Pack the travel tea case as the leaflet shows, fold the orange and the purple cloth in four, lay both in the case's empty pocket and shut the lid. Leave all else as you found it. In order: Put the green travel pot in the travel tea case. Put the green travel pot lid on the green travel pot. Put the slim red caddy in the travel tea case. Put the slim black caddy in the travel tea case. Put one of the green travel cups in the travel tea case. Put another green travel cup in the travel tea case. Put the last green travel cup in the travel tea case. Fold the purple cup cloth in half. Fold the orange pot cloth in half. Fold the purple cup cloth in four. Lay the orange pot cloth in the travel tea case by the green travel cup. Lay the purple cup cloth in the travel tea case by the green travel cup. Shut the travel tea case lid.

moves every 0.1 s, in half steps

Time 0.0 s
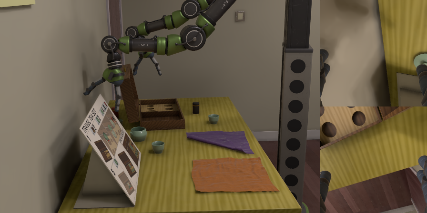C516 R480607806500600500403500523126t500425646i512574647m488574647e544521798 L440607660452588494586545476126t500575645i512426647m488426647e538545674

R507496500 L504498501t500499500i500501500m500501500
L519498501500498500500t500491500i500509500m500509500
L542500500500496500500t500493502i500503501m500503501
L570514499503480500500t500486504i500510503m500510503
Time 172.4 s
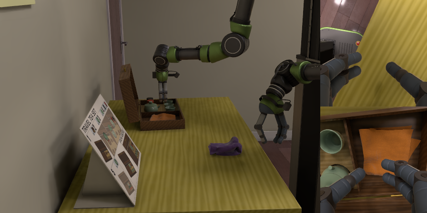C516 R503623726500600500507500400024t500479645i512520647m488520647e582553675 L596622573497597475407488464036t500527645i512474647m488474647e653543521

hold
hold
hold
R518502481497510500500t500496500i500505500m500504500
R538504458496522499500t500494500i500506500m500506500
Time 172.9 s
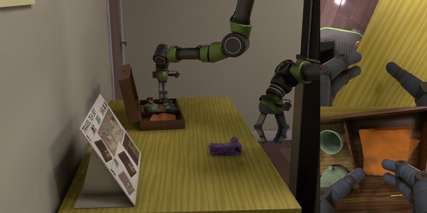C516 R503623725500600500505500400027t500477645i512522647m488522647e582554675 L596622573497597475407488464036t500527645i512474647m488474647e653543521

R567508425493538500500
R589508401492550501500
R606510381490558500500
R614510373489564502500
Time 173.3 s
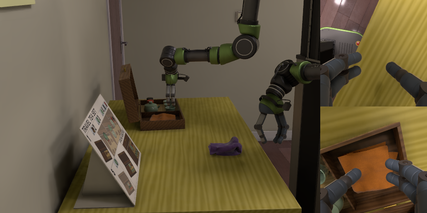C516 R516625711499600496480495402036t500473645i512526647m488526647e592555670 L596622573497597475407488464036t500527645i512474647m488474647e653543521

R618510368489566502500
R619512366488568503500
R619512366486568502500
R619514366485568504500
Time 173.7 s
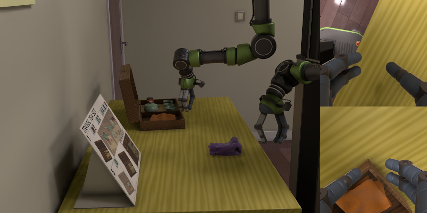C516 R533627690494599491448489415036t500473645i512526647m488526647e609555665 L596622573497597475407488464036t500527645i512474647m488474647e653543521

R619514366485568504500
R618514363486568505500
R618512363488568506500
R615510361488568506500
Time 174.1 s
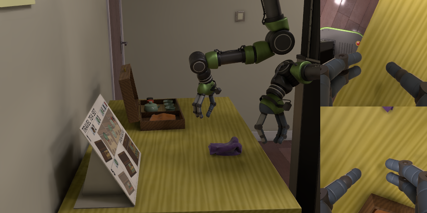C516 R550629669487598488423482439036t500473645i512526647m488526647e626551668 L596622572497597475407488464036t500527645i512474647m488474647e653543521

R614506360492568504500
R610500358493570500500
R604492356499570492500
R598486354502570484500
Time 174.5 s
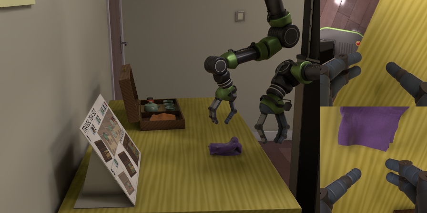C516 R566629648482598492406480471036t500473645i512526647m488526647e633547683 L597622573497597475407488464036t500527645i512474647m488474647e653543521

R587494353506566472500
R575510359506560465500
R554532391505546466500 L500500500
R534548429503528475500
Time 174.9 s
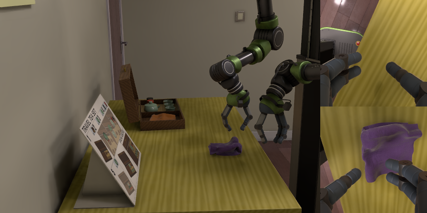C516 R577631629495600500400495499036t500473645i512526647m488526647e620550690 L596622573497597475407488464036t500527645i512474647m488474647e653543521

R518542461
R507528483499506494500
hold
R503504500
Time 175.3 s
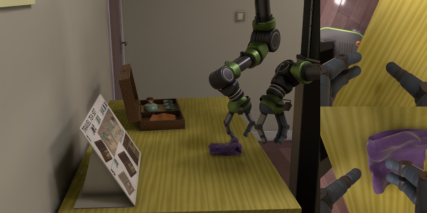C516 R578635625499600500400499504036t500473645i512526647m488526647e616552687 L597622573497597475407488464036t500527645i512474647m488474647e653543521

hold
hold
R500516507
R498534513498498499500
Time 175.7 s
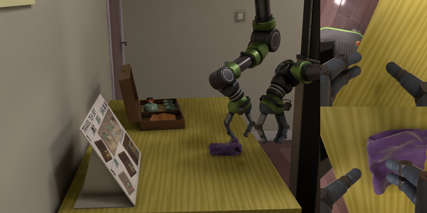C516 R578636626499600500400499504036t500473645i512526647m488526647e616552687 L597622573497597475407488464036t500527645i512474647m488474647e653543521

R499552519
R498558520500496500500
R500554517
R500548510500498500500
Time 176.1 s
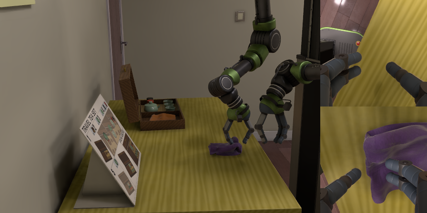C516 R578644628500600500400500502036t500473645i512526647m488526647e615552685 L597622573497597475407488464036t500527645i512474647m488474647e653543521

R501542506
R500536503
R502526501
R500514500
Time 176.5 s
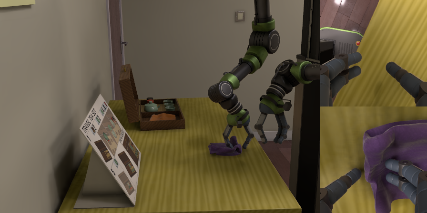C516 R578649629500600500400500502035t500473645i512525646m488525646e614553683 L597622573497597475407488464036t500527645i512474647m488474647e653543521

hold
hold
hold
Rt500504500i500497501m500497501
Rt500505500i500496501m500496501
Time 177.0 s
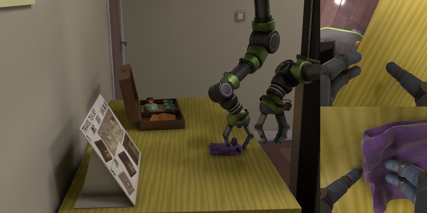C516 R578650629499600500400499502033t500474645i512524646m488524646e614553683 L597622573497597475407488464036t500527645i512474647m488474647e653543521

Rt500505500
Rt500505500i500495500m500496500
Rt500505500i500495500m500495500
Rt500505500i500495500
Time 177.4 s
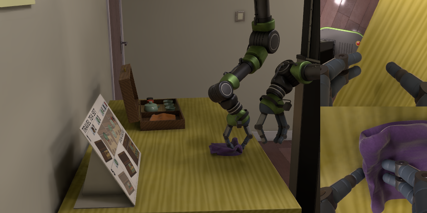C516 R578649628499600500400499502022t500480645i512520646m488520646e614553683 L597622573497597475407488464036t500527645i512474647m488474647e653543521

Rt500505500i500495500m500496500
Rt500505500i500496500m500496500
Rt500505500i500496500
Rt500505500i500496501m500496501
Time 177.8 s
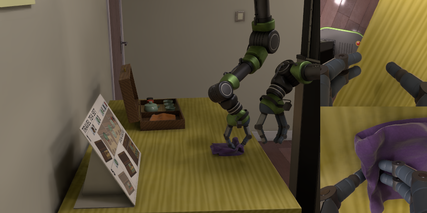C516 R578650628499600500400499502013t500485646i512516646m488516646e614553683 L597622573497597475407488464036t500527645i512474647m488474647e653543521

Rt500505500
Rt500506500i500496501m500496501
Rt500506500i500494500m500495500
Rt500506500i500499500m500495500
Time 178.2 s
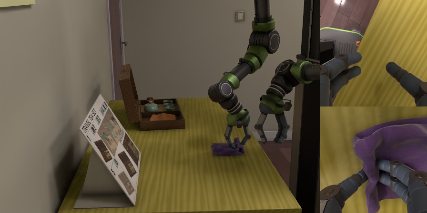C516 R578649628499600499400499502007t500489647i512514647m488513647e614553683 L597622573497597475407488464036t500527645i512474647m488474647e653543521

Rt500502499m500494500
Rm500494500
Rm500497500
Rt500509497i500494498m500496498
Rt500515494i500490496m500492496
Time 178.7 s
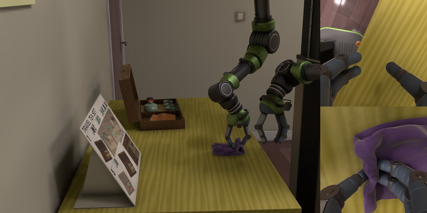C516 R578649628499600500400499502005t500489646i512514647m488510647e614553683 L597622573497597475407488464036t500527645i512474647m488474647e653543521

Rt500519491i500487495m500489495
R500502503t500517492
R500486503
R499466502
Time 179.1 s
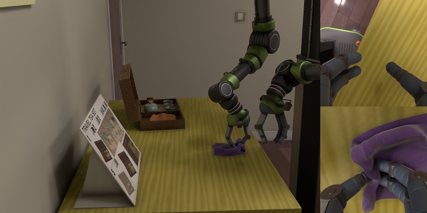C516 R578649629500600500400500502000t500495644i512511646m488509646e614553683 L597622573497597475407488464036t500527645i512474647m488474647e653543521

R497448500
R492436501
R484438501
R477446501
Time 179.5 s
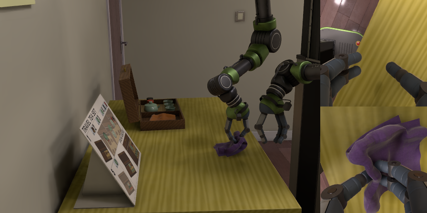C516 R577641629500600499400500502000t500495644i512510645m488509646e616552685 L597622573497597475407488464036t500527645i512474647m488474647e653543521

R479462502
hold
hold
hold
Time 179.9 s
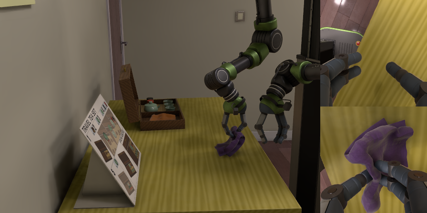C516 R574636629500600500400500502000t500495644i512510645m488509646e617552684 L597622573497597475407488464036t500527645i512474647m488474647e653543521

hold
hold
R490476500497500508500
R477448501493500517500
R464418501490500527500
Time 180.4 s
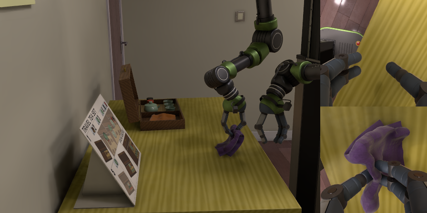C516 R573634629497600499400497502000t500495644i512510645m488509646e618552685 L596622573497597475407488464036t500527645i512474647m488474647e653543521

R458404504488498533500
R453406508487494535500
R451422514488486533500
R448454524493474527500
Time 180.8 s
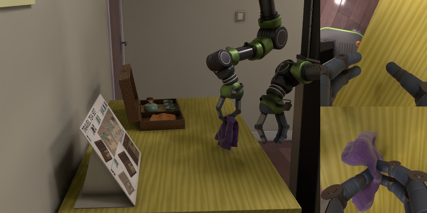C516 R566620630481598492402481500000t500495644i512510645m488509646e624549689 L597622573497597475407488464036t500527645i512474647m488474647e653543521

R447484533498462523500
R446504540503454517500
R447514543504448515500
R446516545503446512500
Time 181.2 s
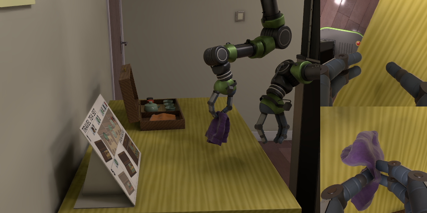C516 R557618635473595486407470480000t500495644i512510645m488509646e627549687 L597622573497597475407488464036t500527645i512474647m488474647e653543521

R444514546505446511500
R443512545504446508500
R440508545505446506500
R438506544505446504500
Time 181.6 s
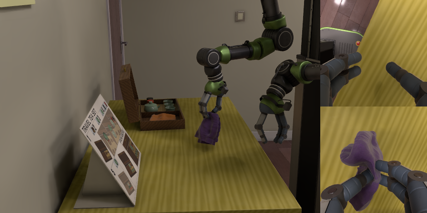C516 R549621641473594479418466454000t500495644i512510645m488509646e626550681 L597622573497597475407488464036t500527645i512474647m488474647e653543521

R436502545506444502500
R434498544507444500500
R434494544510444497500
R434490544512446497500
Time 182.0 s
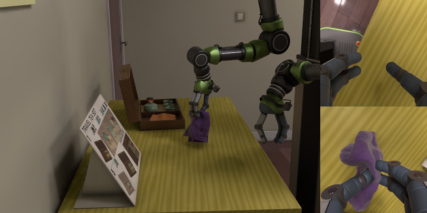C516 R539621647479595475435468432000t500495644i512510645m488509646e621552674 L597622573497597475407488464036t500527645i512474647m488474647e653543521

R431488544514448495500
R431486544516448495500
R431482544517448493500
R431480544519448494500
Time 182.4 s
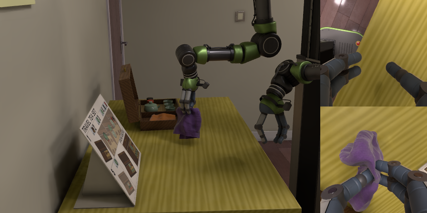C516 R528619654489597477455475414000t500495644i512510645m488509646e611554670 L596622573497597475407488464036t500527645i512474647m488474647e653543521

R430478546522448494500
R430476548524450495500
R430474553524450495500
R429472564524450498500
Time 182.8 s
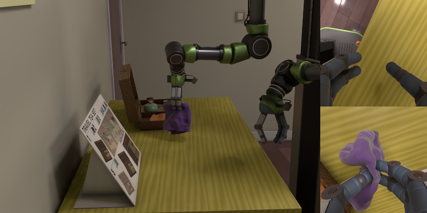C516 R518616661497599486480486403000t500495644i512510645m488509646e601555668 L596622573497597475407488464036t500527645i512474647m488474647e653543521

R429474577524452498500
R437480598521458498500
R450490617517468500500
R467508621512480501500
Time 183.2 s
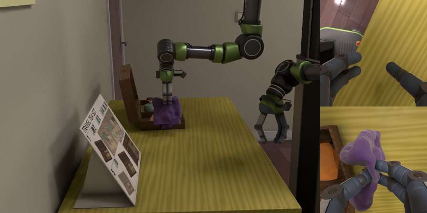C516 R508613675500600497502497400000t500496644i512510645m488509646e594555667 L596622573497597475407488464036t500527645i512474647m488474647e653543521

R480528616
R490542606
R493548601
R496550598
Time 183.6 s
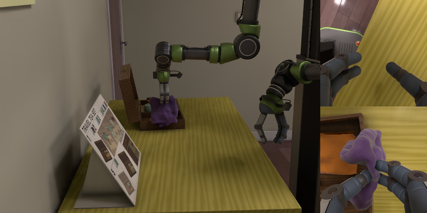C516 R505617692500600499507499400000t500496644i512510645m488509646e592555668 L596622573497597475407488464036t500527645i512474647m488474647e653543521

R497550596
R495548595
R496548594
R498548592
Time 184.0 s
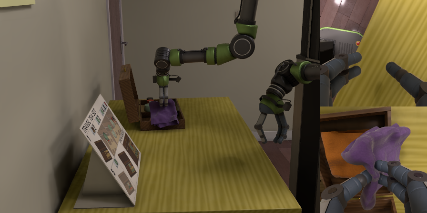C516 R504625706500600499507499400000t500496644i512510645m488509646e588555670 L596622573497597475407488464036t500527645i512474647m488474647e653543521

R497546589
R497546579
R497544569
R498542558
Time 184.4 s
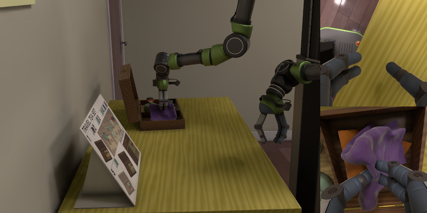C516 R503632719500600499507499400000t500496644i512510645m488509646e582554673 L596622573497597475407488464036t500527645i512474647m488474647e653543521

R498540550
R500538544
R499536539
R500526527
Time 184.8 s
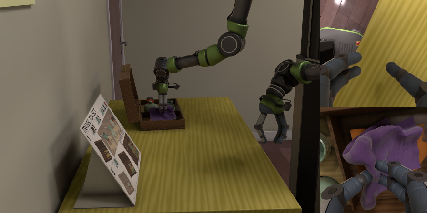C516 R502639726500600500507500400000t500496644i512510645m488509646e578552677 L596622573497597475407488464036t500527645i512474647m488474647e653543521

hold
hold
hold
hold
hold
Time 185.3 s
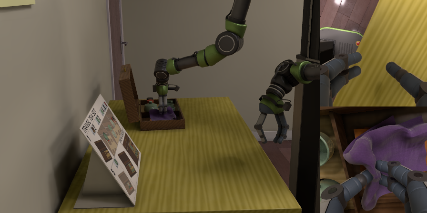C516 R502641728500600500507500400000t500496644i512510645m488509646e576552678 L596622573497597475407488464036t500527645i512474647m488474647e653543521

hold
Rt500510495i500493498m500492497
Rt500499498i500500499m500500498
Rt500488501i500507501m500508501
Rt500484502i500510501m500511501
Rt500484502i500511501m500511501
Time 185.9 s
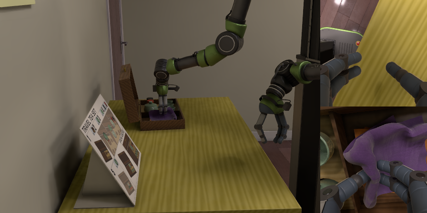C516 R502641728500600500507500400010t500487645i512514646m488514646e576552678 L596622573497597475407488464036t500527645i512474647m488474647e653543521

Rt500491501i500506501
Rt500497500m500503500
hold
R503492500
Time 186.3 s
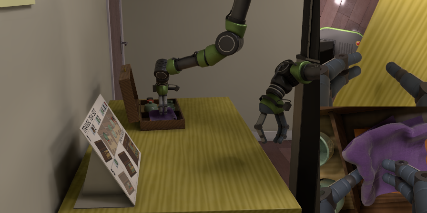C516 R502641728500600500507500400025t500478646i512521647m488520646e576552678 L596622573497597475407488464036t500527645i512474647m488474647e653543521

R503480500
R503464500
R503448500
R502432501
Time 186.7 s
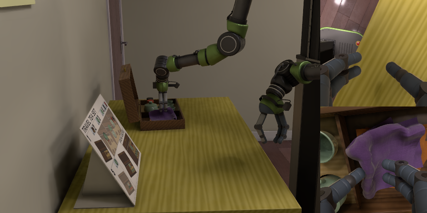C516 R502636728500600500507500400025t500478646i512521647m488520646e578553677 L596622573497597475407488464036t500527645i512474647m488474647e653543521

R502416501
R502410501
R503416500
R503436500
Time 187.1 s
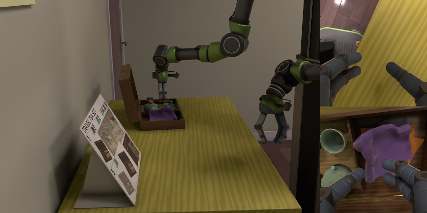C516 R502623728500600500507500400025t500478646i512520647m488520646e581553675 L596622573497597475407488464036t500527645i512474647m488474647e653543521

R503460500
hold
hold
hold
hold
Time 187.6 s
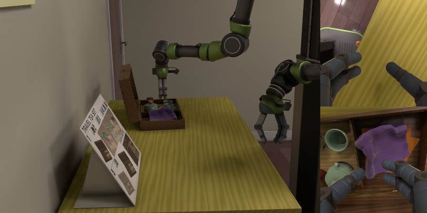C516 R502619728500600500507500400025t500478646i512520647m488520646e582553675 L596622573497597475407488464036t500527645i512474647m488474647e653543521

R496482499492516501500t500492500i500508500m500508500
R488464499482534502500t500483500i500517500m500517500
R478436499469562505500t500476500i500524500m500524500
R471416499460582511500t500473500i500527500m500527500
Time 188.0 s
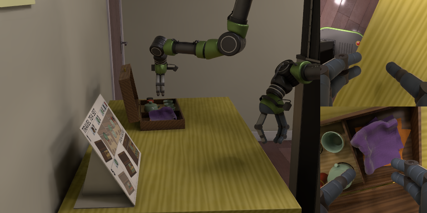C516 R500614727497600491488490401060t500460646i512538647m488538647e578553677 L596622573497597475407488464036t500527645i512474647m488474647e653543521

R465406497453596520500t500472500i500528500m500528500
R461404496450602528500t500472499i500529499m500526500
R457410494450604538500t500483500i500518499m500517500
R450418491454606543500t500488499i500512499m500513499
